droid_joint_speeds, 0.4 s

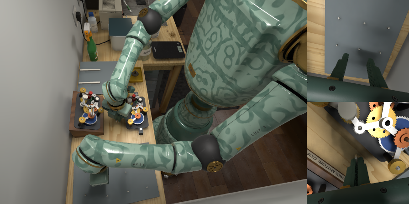R joints 56 -7 -89 47 83 -82 30, 442 37 39, 0 0 -100, -79 61 0, 3. L joints 37 16 -23 66 64 -116 48, 516 260 98, 0 0 -100, 8 100 0, 40. Torso joints 462. Base. Camera 449 394 731, -22 -50 -84, -97 23 12

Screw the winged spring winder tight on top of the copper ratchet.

[0.06, 0.09, -0.03, 0.24, 0.06, -0.10, -1.15, 1.00, 0.00, 0.00, 0.00, 0.00, 0.00, 0.00, 0.00, 0.63, 0.000, 0.000, 0.000, 0.000]
